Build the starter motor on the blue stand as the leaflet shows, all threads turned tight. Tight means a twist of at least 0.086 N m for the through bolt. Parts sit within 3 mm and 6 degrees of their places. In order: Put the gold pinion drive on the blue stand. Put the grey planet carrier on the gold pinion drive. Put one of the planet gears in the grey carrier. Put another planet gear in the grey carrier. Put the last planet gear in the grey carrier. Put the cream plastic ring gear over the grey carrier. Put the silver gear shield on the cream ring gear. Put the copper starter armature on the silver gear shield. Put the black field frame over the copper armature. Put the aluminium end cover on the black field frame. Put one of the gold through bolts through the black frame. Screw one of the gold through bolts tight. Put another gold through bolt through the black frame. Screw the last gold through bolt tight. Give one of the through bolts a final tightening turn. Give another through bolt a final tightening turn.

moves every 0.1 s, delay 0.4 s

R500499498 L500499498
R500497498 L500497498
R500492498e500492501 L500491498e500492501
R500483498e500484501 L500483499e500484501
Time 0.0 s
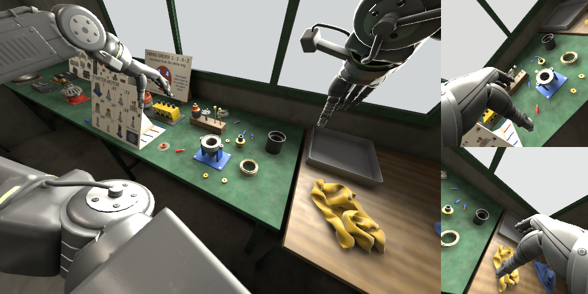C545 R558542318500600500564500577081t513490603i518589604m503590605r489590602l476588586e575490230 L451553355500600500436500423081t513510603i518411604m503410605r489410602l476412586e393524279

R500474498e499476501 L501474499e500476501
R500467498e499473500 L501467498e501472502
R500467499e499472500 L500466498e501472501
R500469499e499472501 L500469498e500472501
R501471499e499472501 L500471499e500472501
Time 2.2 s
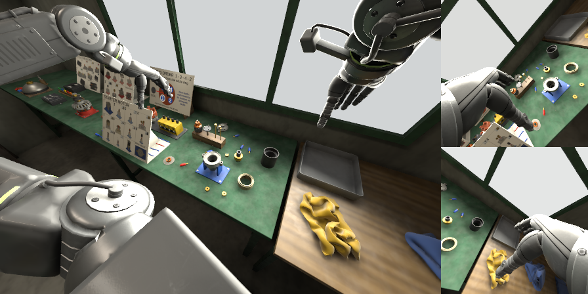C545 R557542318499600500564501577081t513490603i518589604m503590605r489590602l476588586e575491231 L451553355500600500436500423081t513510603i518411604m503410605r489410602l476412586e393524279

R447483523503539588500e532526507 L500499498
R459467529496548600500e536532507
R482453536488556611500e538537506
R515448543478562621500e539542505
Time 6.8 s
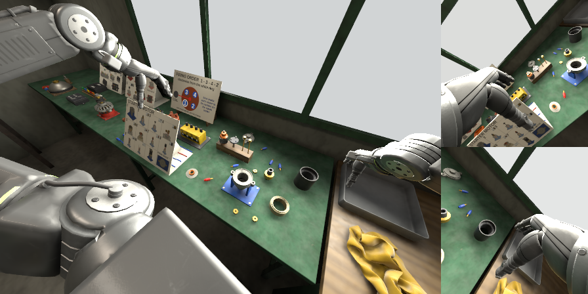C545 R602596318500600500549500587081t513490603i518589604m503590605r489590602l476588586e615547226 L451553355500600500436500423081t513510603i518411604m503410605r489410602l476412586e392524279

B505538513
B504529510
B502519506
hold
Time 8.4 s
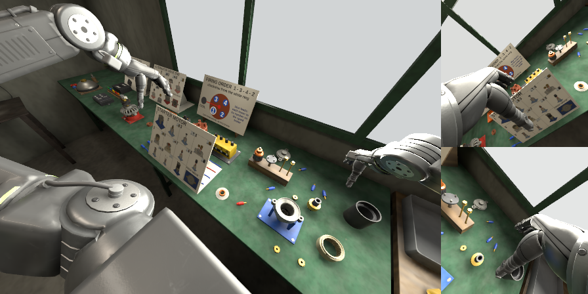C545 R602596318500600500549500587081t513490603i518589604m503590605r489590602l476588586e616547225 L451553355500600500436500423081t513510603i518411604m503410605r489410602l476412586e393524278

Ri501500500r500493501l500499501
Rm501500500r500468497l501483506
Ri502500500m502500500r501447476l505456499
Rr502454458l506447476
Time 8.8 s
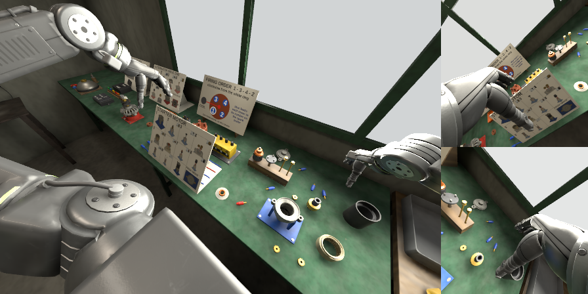C545 R602596318500600500549500587081t513490603i518589604m503590605r489590602l476588586e615547225 L451553355500600500436500423081t513510603i518411604m503410605r489410602l476412586e393524279

Rr502475460l504464460
Rr500496477
Rr500499494l500501485
Rr500500496l500501495
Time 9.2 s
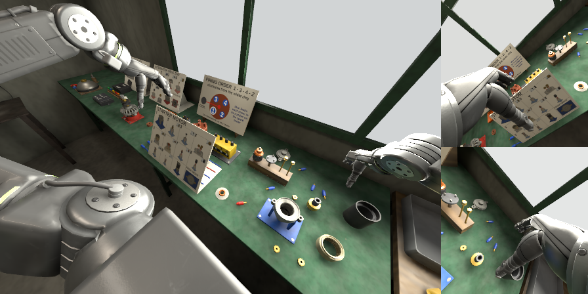C545 R602596318500600500549500587081t513490603i519589604m504590605r490558598l478569592e615547226 L451553355500600500436500423081t513510603i518411604m503410605r489410602l476412586e393524279

R500507499t500505501i500492501m500494500
R500520499t500511501i500486501m500489500
R499538499t500511501i500486501m500488500
R499554500t500513500i500489500m500488500
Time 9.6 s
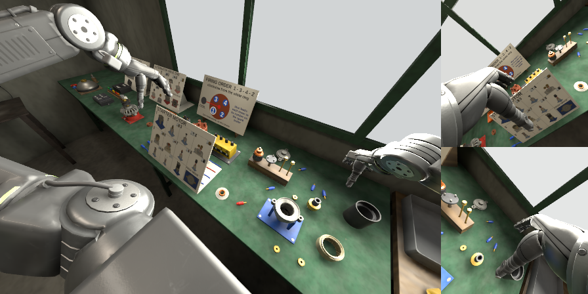C545 R602596318500600500549500587081t513489603i520589604m505590605r491534559l482533552e615547225 L451553355500600500436500423081t513510603i518411604m503410605r489410602l476412586e393524279

R499565500500499500500t500512500i500489500m500488500e497532507
R499570501t500512500i500496500m500488500e495535508
R498566500t500506500i500496500m500495500e494532508
R498555500t500504500i500497500m500496500e494528506
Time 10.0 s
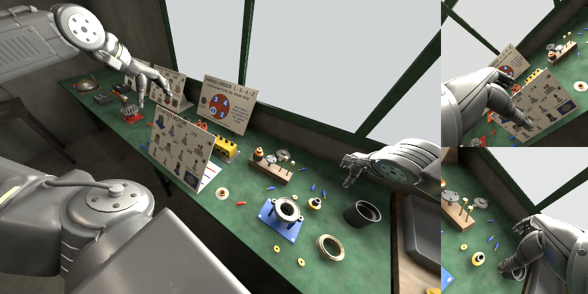C545 R602601318500600500549500587067t513499605i520576605m505580605r491533556l482533550e615550226 L451553355500600500436500423081t513510603i518411604m503410605r489410602l476412586e393524279

R499539499t500508499i500494499m500496499r500500499l501500499
R499522499t500501500i500498500m500498500l501500500
Rt500508499i500495499m500495499l500500499
Rt500498500i500501500m500501500l500499500
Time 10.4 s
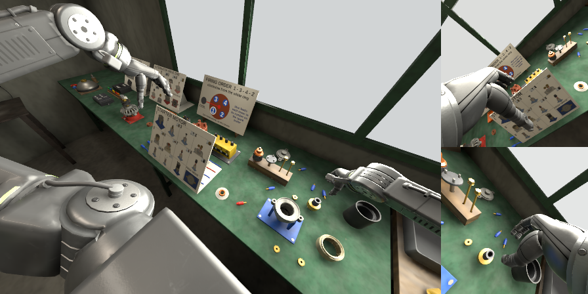C545 R602623319500600499549500587044t513511605i520568606m505567605r491533556l482533550e614560228 L451553355500600500436500423081t513510603i518411604m503410605r489410602l476412586e392524279

Rt500498500
hold
hold
Ri500501500
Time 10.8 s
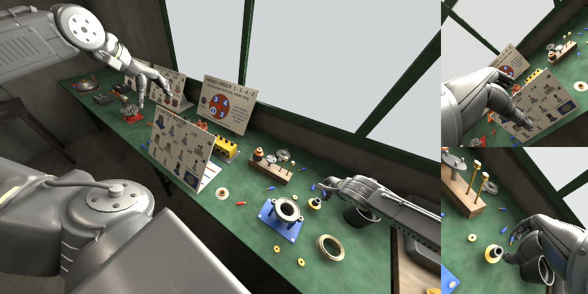C545 R601633319500600500549500587035t513516604i520564605m505564605r492533555l482533550e613566230 L451553355500600500436500423081t513510603i518411604m503410605r489410602l476412586e392524279

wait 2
R500507498
R500516497
R500527497
R500532497
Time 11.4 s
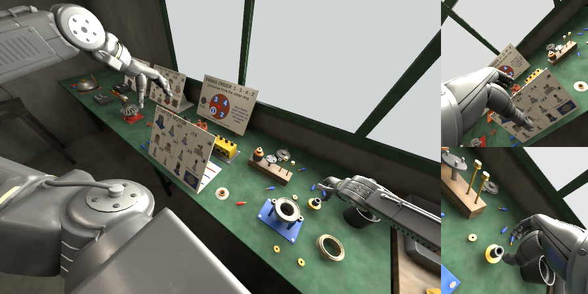C545 R601633319500600500549500587038t513514604i520565605m505565605r492533555l482532550e613566230 L451553355500600500436500423081t513510603i518411604m503410605r489410602l476412586e393524279

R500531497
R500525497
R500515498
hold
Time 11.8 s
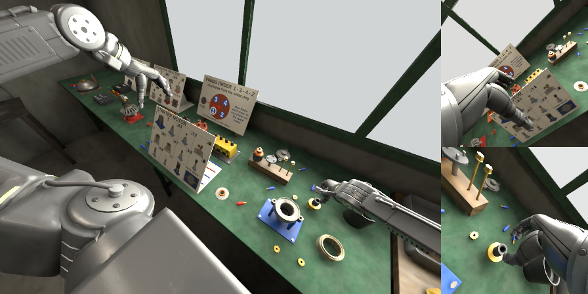C545 R601639319500600500549500587038t513514604i520565605m505565605r492533555l482532550e612568230 L451553355500600500436500423081t513510603i518411604m503410605r489410602l476412586e393524279

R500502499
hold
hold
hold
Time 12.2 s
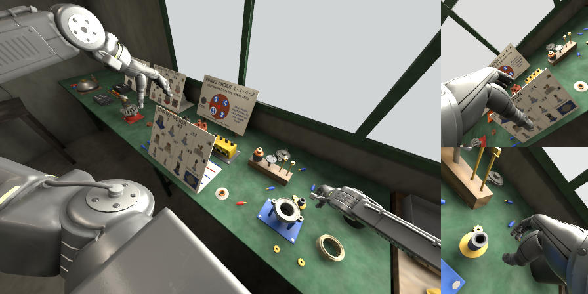C545 R601646318500600500549500587039t513514604i520565605m505565605r492533555l482532550e611574230 L451553355500600500436500423081t513510603i518411604m503410605r489410602l476412586e393524279

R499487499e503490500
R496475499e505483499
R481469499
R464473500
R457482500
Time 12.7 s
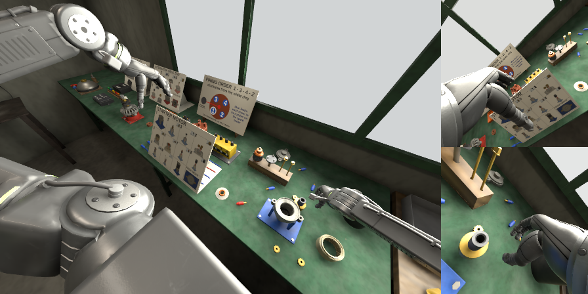C545 R601647318500600500549500587039t513514604i520565605m505565605r492533555l482532550e610574230 L451553355500600500436500423081t513510603i518411604m503410605r489410602l476412586e393524279

R460490500
R474495500
R486498499
hold
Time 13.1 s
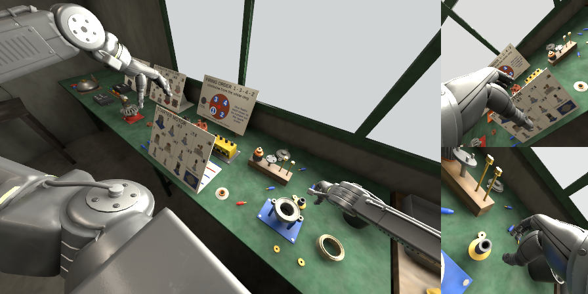C545 R594638318501600500549500587039t513514604i520565605m505565605r492533555l482532550e611570231 L451553355500600500436500423081t513510603i518411604m503410605r489410602l476412586e392524279

hold
hold
hold
hold
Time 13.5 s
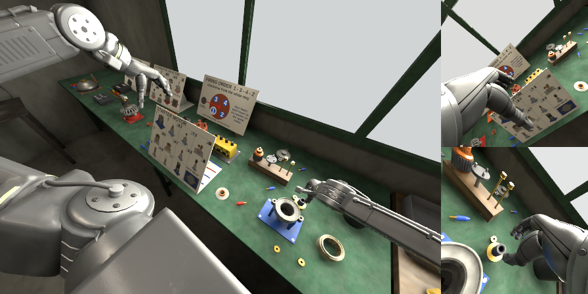C545 R586636319501600500549500587039t513514604i520565605m505565605r492533555l482532550e610570234 L451553355500600500436500423081t513510603i518411604m503410605r489410602l476412586e393524279

R500511499
R499521498e496510502
R499529498e494514503
R500527498e494513503
R500520498
hold
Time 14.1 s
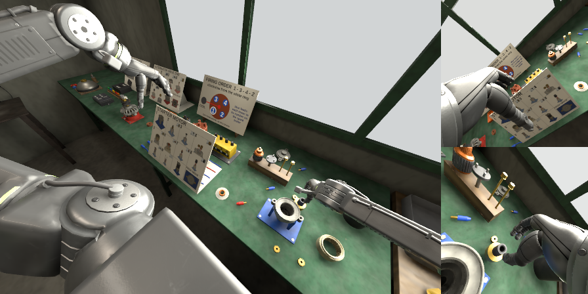C545 R586637319500600500549500587039t513514604i520565605m505565605r492533555l482532550e610570234 L451553355500600500436500423081t513510603i518411604m503410605r489410602l476412586e393524279

hold
R500500499
hold
hold
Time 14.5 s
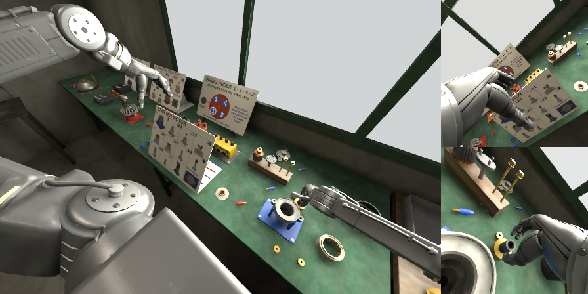C545 R585646319500600500549500587039t513514604i520565605m505565605r492533555l482532550e608575235 L451553355500600500436500423081t513510603i518411604m503410605r489410602l476412586e393524279

hold
Rt500503500i500498500m500498500
Rt500508500i500492500m500492500
Rt500512500i500489500m500489500
Rt500511500i500489500m500489500
Rt500503500i500499500m500499500
Rt501511496i499496498m500496497r500501498l500501499
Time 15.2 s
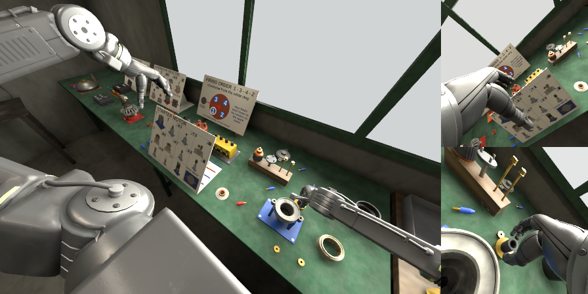C545 R585647319500600500549500587038t513514604i520565605m505565605r492533555l482532550e607575235 L451553355500600500436500423081t513510603i518411604m503410605r489410602l476412586e393524279

Rt502523491i498491496m500491495r500500497l501500498
Rt503527488i498487495m499487494
R500497499t503525489r500500498l501500498
R500486499t503526489i499485496m499485495r500500498l501500498
R499472499r500500498
